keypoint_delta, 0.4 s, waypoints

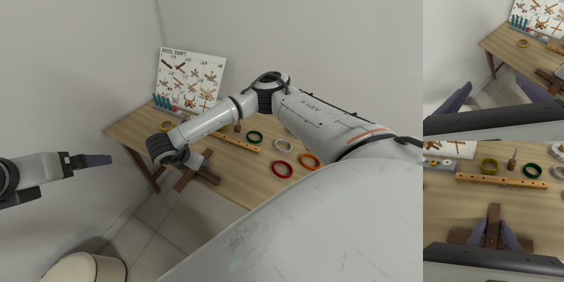R -42 472 339, 30 83 47, 84 0 -54, 42. L -343 308 197, -21 77 61, 94 0 33, 128. Base. Head -32 47. Camera 489, 0 73 68, 100 0 0

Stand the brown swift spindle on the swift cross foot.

R492471485498499501498499502 L500500500 B500500500 E501500
